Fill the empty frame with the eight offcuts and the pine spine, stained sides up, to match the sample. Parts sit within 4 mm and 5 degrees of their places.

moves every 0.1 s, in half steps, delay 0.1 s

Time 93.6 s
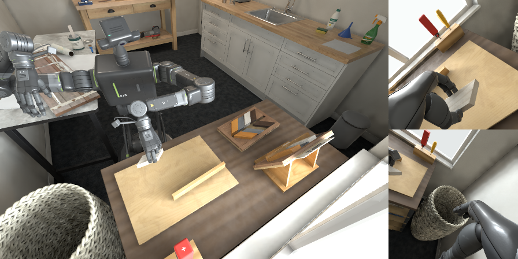C547 R355620394500600500526500403096t515488623i521606624m504606625r487607622l472604602e287618425 L457673371500600499455501589033t515477624i524429625m506429625r490459556l478458551e518622429

L608498549500512500500e583512600
L608498549500512500500e579516610
L606498549500512500500e567516613
L604498549502512500500
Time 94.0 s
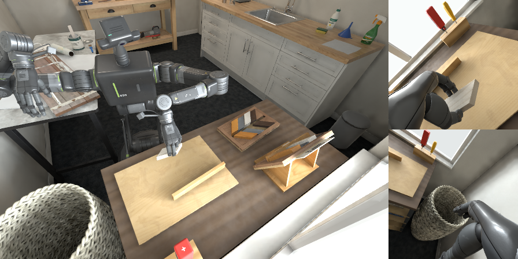C547 R355620394500600500526500403096t515488623i521606624m504606625r487607622l472604602e287618426 L478673381500600500463500593033t515477624i524429625m506429625r490457556l478458551e535625449

L606498551502512500500
L604498549500512500500
L604498549500512500500
L604498549500514500500
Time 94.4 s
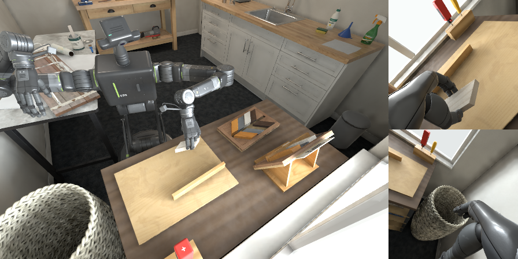C547 R356620394500600500526500403096t515488623i521606624m504606625r487607622l472604602e287619425 L499673391500600500471500596033t515477624i524429625m506429625r490457556l478458551e545629473

L606496549500514500500
L604498549500512500500
L606498549500512500500
L604498549500512498500
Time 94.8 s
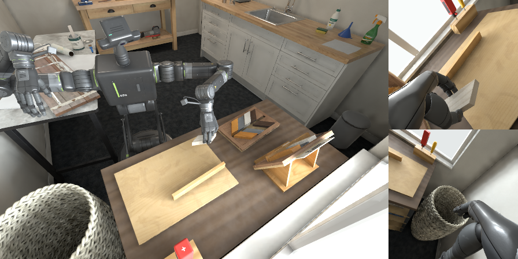C547 R356620394500600500526500403096t515488623i521606624m504606625r487607622l472604602e287619425 L520673400500600500480500598033t515477624i524429625m506429625r490457556l478458551e547634496

L604498549500512498500
L602498549500512500500
L604498549500514500500
L604498547500514500500e492510538
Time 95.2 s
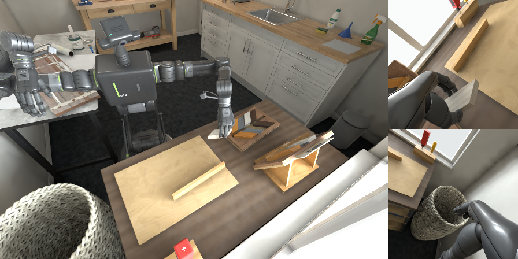C547 R356620395500600500526500403096t515488623i521606624m504606625r487607622l472604602e287619425 L544673411500600500489500599033t515477624i524429625m506429625r490457556l478458551e545637513

L604498547500514498500e495510526
L602498547500512498500e497508516
L602496547500512498500e498504508
L602498549500512500500
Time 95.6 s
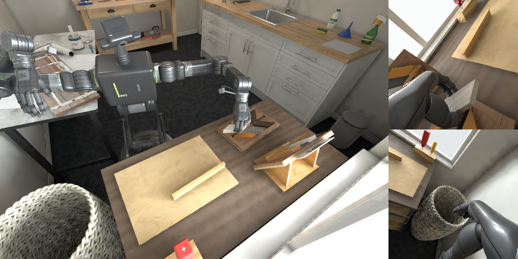C547 R356619395500600500526500403096t515488623i521606624m504606625r487607622l472604602e287619425 L562673419500600500497500600033t515477624i524429625m506429625r490457556l478458551e543638517

L602498547500514500500
L602498547500512498500
L598500545500512498500
L588506540500510498500
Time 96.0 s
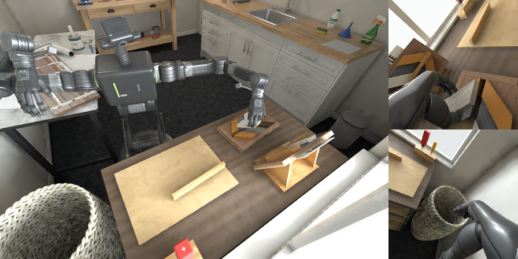C547 R356620395500600500526500403096t515488623i521606624m504606625r487607622l472604602e287619425 L583673429500600499506501600033t515477624i524429625m506429625r490457556l478458551e544638515

L572514534500510498500
L551528524502508498500
L529536515
L512532505
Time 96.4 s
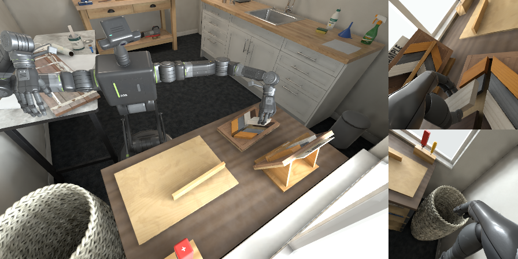C547 R356619395500600500526500403096t515488623i521606624m504606625r487607622l472604602e287619425 L598677436500600499513501599033t514477624i524429625m506429625r490457556l478458551e546636508

L502522502
L498510500
L498502500
L498498500500502500500
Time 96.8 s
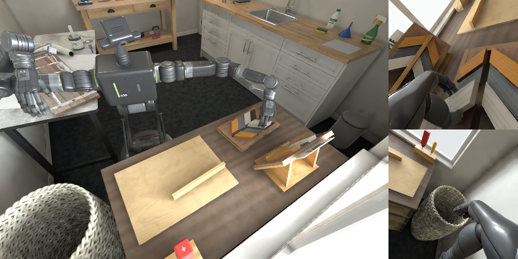C547 R356619395500600500526500403096t515488623i521606624m504606625r487607622l472604602e287619425 L600682437500600500513500599033t514477624i524429625m506429625r490457556l478458551e546637507

hold
hold
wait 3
L496496498
L494496498
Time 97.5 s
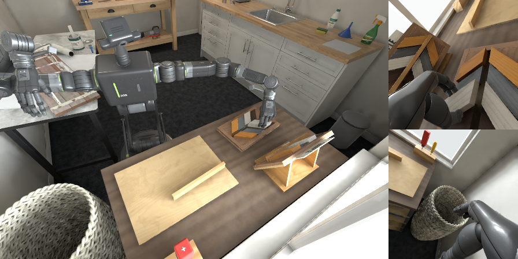C547 R356619395500600500526500403096t515488623i521606624m504606625r487607622l472604602e287619425 L600682437500600500514500599033t514477624i524429625m506429625r490457556l478458551e546637507

hold
hold
hold
L498498498504500498500
L498500492514498497500
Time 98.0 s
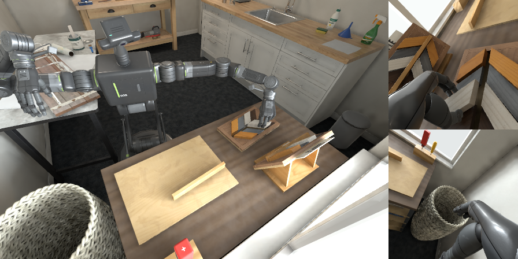C547 R356619395500600500526500403096t515488623i521606624m504606625r487607622l472604602e287619425 L599682437500600500514500599033t514477624i524429625m506429625r490457556l478458551e546637507

L497504488518498495500
L496506490516500497500
L496508496510500498500
L494504496
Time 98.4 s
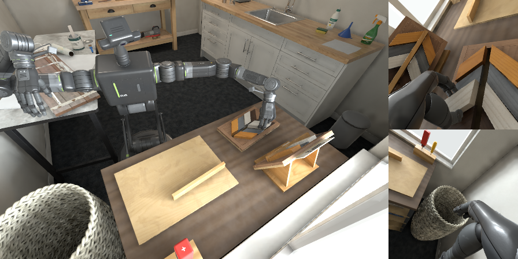C547 R356620395500600500526500403096t515488623i521606624m504606625r487607622l472604602e287619425 L599684435502599511514489598033t514477624i524429625m506429625r490457556l478458551e547636503

L492500496
L490498496
L490498496
L494502500492502502500
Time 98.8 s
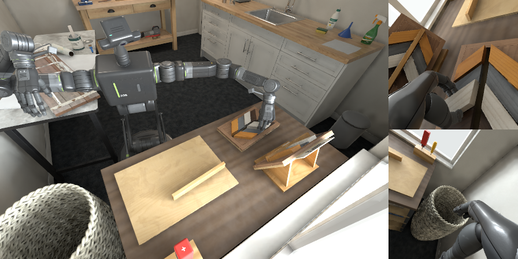C547 R356619395500600500526500403096t515488623i521606624m504606625r487607622l472604602e287619425 L598684434502599512513488598033t514478624i524429625m506429625r490457556l478458551e547636503

L496506504486500501500
L498508506482500501500
L498508506484500501500
L502506504488500503500
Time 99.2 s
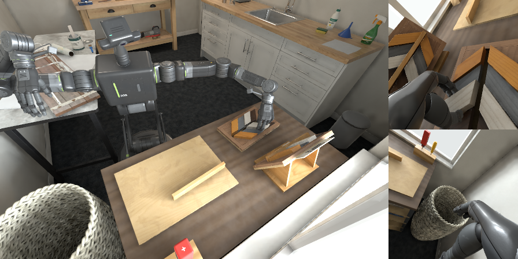C547 R356619395500600500526500403096t515488623i521606624m504606625r487607622l472604602e287619425 L598686435502600504513495599033t514478624i524430625m506430625r490457556l478458551e546637507

L504506504492500502500
L506504502
hold
L500498500
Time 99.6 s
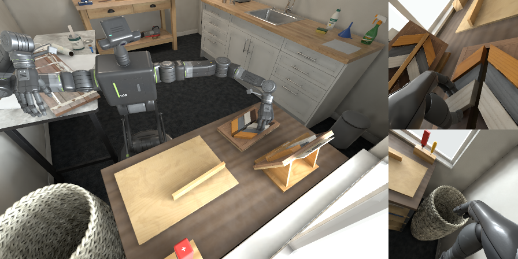C547 R356620395500600500526500403096t515488623i521606624m504606625r487607622l472604602e287619425 L599688435501600498514502599033t514478624i524430625m506430625r490457556l478458551e546637508

L500498500
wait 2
Li500508498m500507497
L500498500t500492499i500504500m500504499
Lt500501500i499500500m499500500
L502498500i499499500m500499500
L502496500t500502500i500498500m500498500
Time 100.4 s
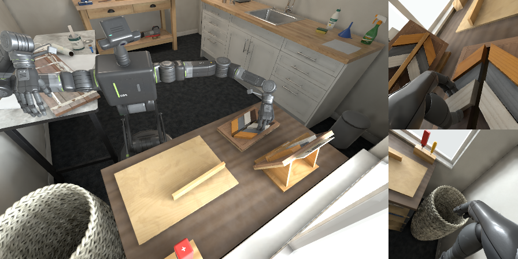C547 R356620395500600500526500403096t515488623i521606624m504606625r487607622l472604602e287619425 L599688435501600498514502599035t515479624i523429626m506429625r490457556l478458551e546637508

L500482500t500502500i500498500m500498500
L494464496t500503500i500497500m500497500
L481448483500494500500t500504500i500495500m500496500r500501502l500501501
L465444468500490500500t500502500r500502506l500502505
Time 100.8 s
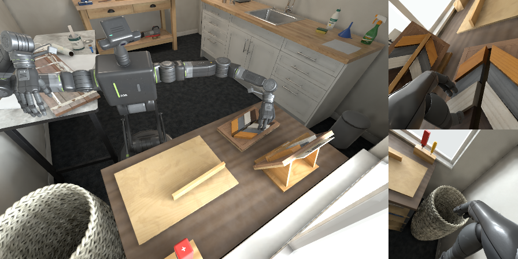C547 R356619395500600500526500403096t515488623i521606624m504606625r487607622l472604602e287619425 L599685435501600498513502599040t515481624i523426626m506426625r490457556l478458551e546637508

L444458447500484500500m500498500r500502504l500501504
L427476432500482500500r500503504l501501506
L418490422500482500500r500502504
L418496422500482500500l501501504
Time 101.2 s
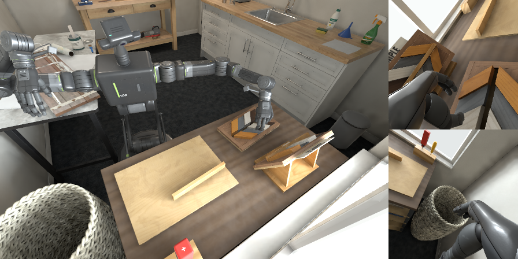C547 R356619395500600500526500403096t515488623i521606624m504606625r487607622l472604602e287619425 L590677426501600498504502600045t515483624i524423626m506423625r490460561l478460555e545637510

L416498422500480502500l500500502
L414498422500480502500r500499501
L418498424500480500500r500499501
L418498422500480500500r500499501e510490454
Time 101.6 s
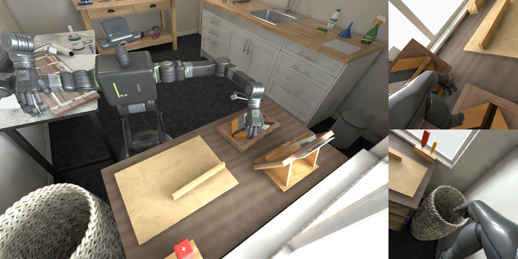C547 R356620395500600500526500403096t515488623i521606624m504606625r487607622l472604602e287619425 L573677410501600499491501600046t515483624i524423626m506423625r490461564l479461559e546636507

L418496422500480502500r500500501e509486446
L418496422500480502500e507482436
L418500424500480500500
L418498422500480500500
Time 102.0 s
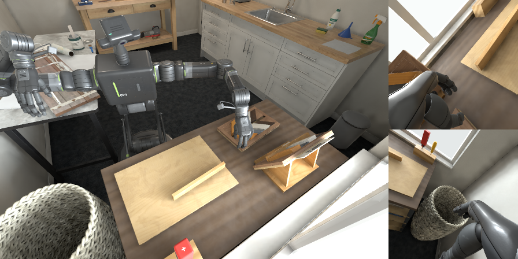C547 R356620395500600500526500403096t515488623i521606624m504606625r487607622l472604602e287619425 L555677392500600499476501597046t515483624i524422626m506423625r490460566l479461559e548633493

L418496422500480500500
L418496422500480500500
L418498424500480500500e484484407
L418498424500480500500e477480403
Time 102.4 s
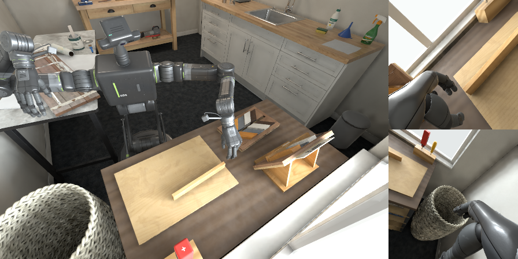C547 R356620394500600500526500403096t515488623i521606624m504606625r487607622l472604602e287618425 L541677379500600500464500593046t515483624i524422626m506423625r490460566l479461559e547632479

L418496424500480500500e469482398
L419496426500482500500e463484402
L425500432500482500500
L433500439498484500500
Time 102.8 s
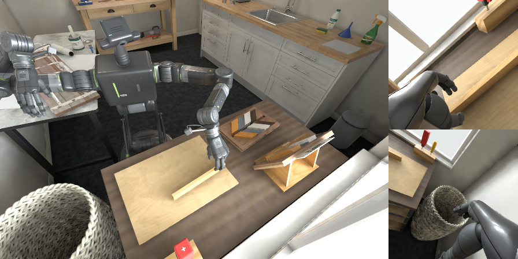C547 R356620394500600500526500403096t515488623i521606624m504606625r487607622l472604602e287619425 L525677363500600500452500588046t515483624i524422626m506423625r490460566l479461559e541628459

L444506449500486500500
L460512462500490500500
L475516477
L488518491
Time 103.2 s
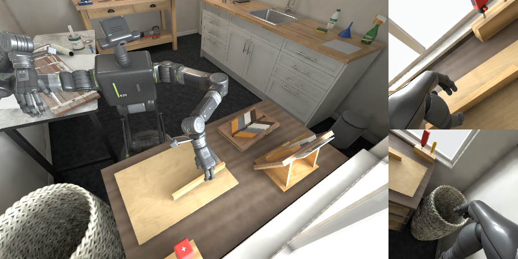C547 R355620394500600500526500403096t515488623i521606624m504606625r487607622l472604602e287618425 L513678352500600501444500583046t515483624i524422626m506423625r490460566l479461559e533628445

L496512500
L500504502
hold
hold
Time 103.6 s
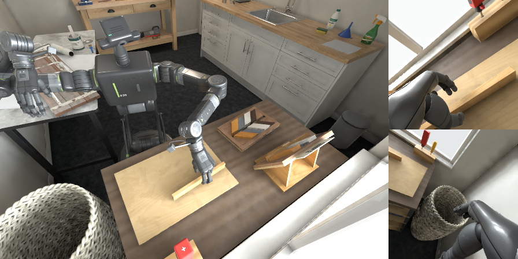C547 R355620394500600500526500403096t515488623i521606624m504606625r487607622l472604602e287618426 L511681351500600500443500582046t515483624i524422626m506423625r490460566l479461559e532629443

L502498502500498500500
L502500502t500497500i500503500m500503500
L502510502t500495500i500506500m500505500
L502520504498500500500i500506500m500505500
L502524504t500496500i500506500m500505500
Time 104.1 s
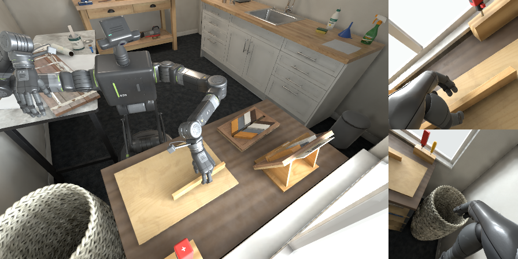C547 R355620394500600500526500403096t515488623i521606624m504606625r487607622l472604602e287618426 L512683351500600500442500582038t515480624i524427626m506427625r490460566l479461559e532629443

L500520502t500496500i500506500m500505500e500504500
Lt500496500i500506500m500505500
Lt500496500i500506500m500505500
Lt500496500i500506500m500505500
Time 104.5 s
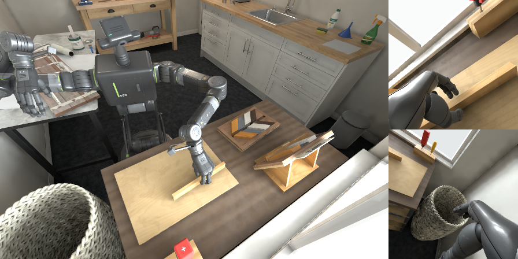C547 R355620394500600500526500403096t515488623i521606624m504606625r487607622l472604602e287618426 L512686351500600500442500582027t515476624i524434626m506433625r490460566l479461559e532630443

L502498502t500496500i500506500m500505500
Lt500496500i500507500m500505500
Lt500495500m500505500
Lt500495500m500505500
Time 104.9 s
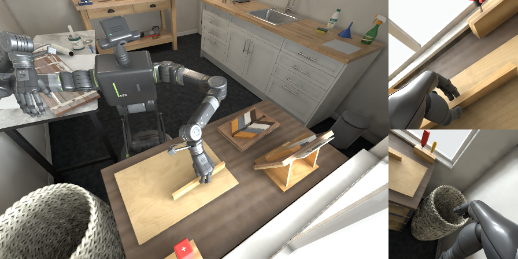C547 R355620394500600500526500403096t515488623i521606624m504606625r487607622l472604602e287618426 L512686351500600500442501582016t515471624i524442626m506439625r490460566l479461559e532630443

Lt500499500i500503499m500501500
Lt500494498i499506498m500502498l500500499
Lt501487496i498509497m500505497r500500497l500500497
Lt502483494i498510496m500507496l501500497
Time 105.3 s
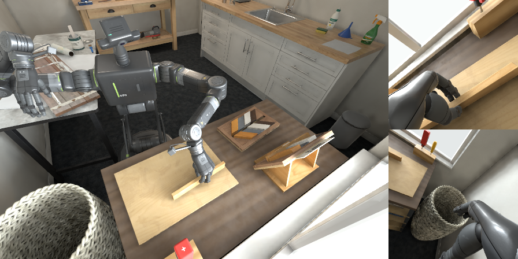C547 R355620394500600500526500403096t515488623i521606624m504606625r487607622l472604602e287618426 L512686351500600500442500582012t515470624i524443626m506442625r490460566l479461559e532630443

L500494502m500506497r500500497
L500482502t502484495i498511496m499507497r500500497l501499498
L500464502l500500498
L504444506r500500497l500500498
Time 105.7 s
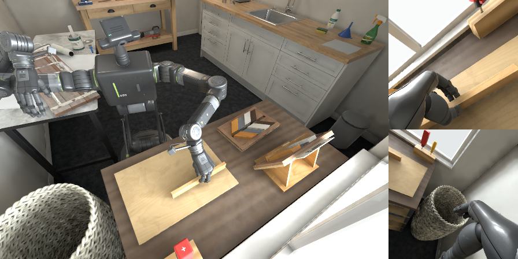C547 R355620394500600500526500403096t515488623i521606624m504606625r487607622l472604602e287618426 L512684351500600500443501582010t515469624i524444626m506443624r491460561l479460555e532630443

L509432514t502483495r500500497l500500498
L528430535
L547440556502498500500r499499498l500499498e531478556
L564462575e540484576
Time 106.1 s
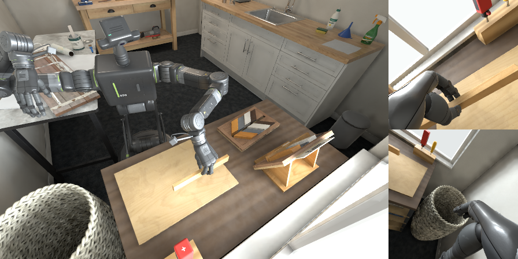C547 R355620394500600500526500403096t515488623i521606624m504606625r487607622l472604602e287618426 L515672355501600500442501582010t515469624i524444626m506443624r491460558l479460553e534626446

L570484583
L576496590t503483495r500499499l500499499
L576498588
L572498588502500498500
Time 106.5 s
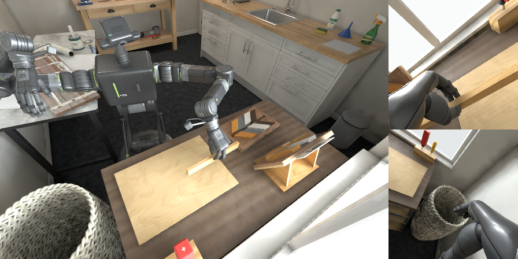C547 R356620394500600500526500403096t515488623i521606624m504606625r487607622l472604602e287619425 L530669372500600500442500581010t515469624i524444626m506443624r490459557l478459552e542625464

L572498588502498498500r500498499
L574498588
L574496588
L572498588
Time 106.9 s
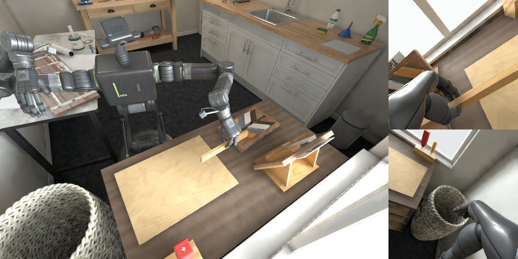C547 R356620394500600500526500403096t515488623i521606624m504606625r487607622l472604602e287619425 L544669389501600501441500581010t515468624i524444626m506443624r490457556l478458551e547630483

L572498588502498498500
L574498588
L572496586
L572496586
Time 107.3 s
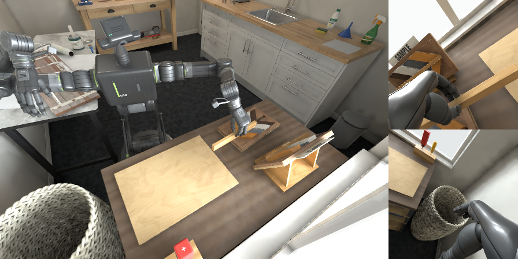C547 R356620394500600500526500403096t515488623i521606624m504606625r487607622l472604602e287619425 L559669406502600501440500580010t515468624i524444626m506443624r490457556l478458551e547634501

L570496583
L566498579502498498500e483520561
L561498573e486520549
L555498565e486520541
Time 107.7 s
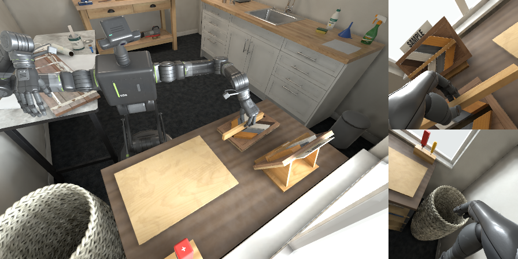C547 R356620395500600500526500403096t515488623i521606624m504606625r487607622l472604602e287619425 L573669422503600502440500580010t515469624i524444626m506443624r490457556l478458551e544638515

L549498558e488516535
L542502552e489512529
L538504548e491510526
L532510540500498498500e491508522
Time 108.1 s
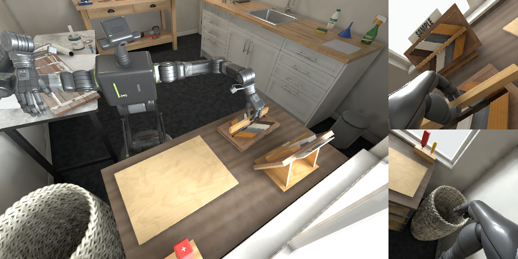C547 R356619395500600500526500403096t515488623i521606624m504606625r487607622l472604602e287619425 L583670434503600502440500580010t515468624i524444626m506443624r490457556l478458551e541641523

L525516529e491506520
L515522519e495504512
L506522508e498504508
L500516502e498504504
